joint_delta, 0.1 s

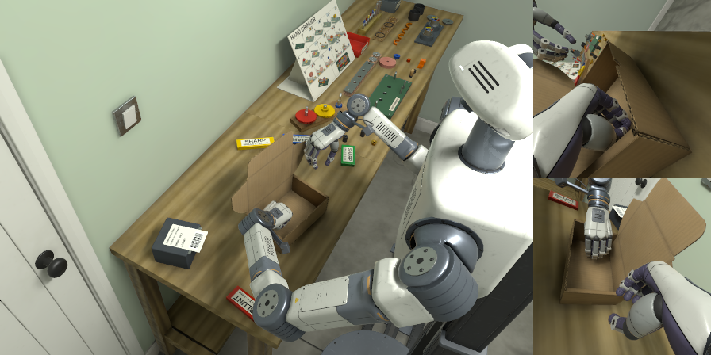R joints -6 23 25 115 62 -93 -45, 401 -327 145, 0 12 -99, 72 69 8, 29, tips 15 25 124, 21 69 125, 4 70 125, -13 70 121, -28 72 109. L joints 45 10 -79 67 94 -42 -83, 464 -125 16, 16 -27 -95, 37 91 -19, 0, tips 12 -44 122, 21 -51 123, 4 -55 125, -12 -56 121, -28 -58 109. Torso joints 873. Base. Camera 190 669 1136, 26 -63 -73, -92 -39 2

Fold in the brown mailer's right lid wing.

R523526530450542449636519t500488500i500511500m500511500r500511500l501510500 L491490498467502499477500t503500500i500500501m500500500r500500500l500499500 B500500500
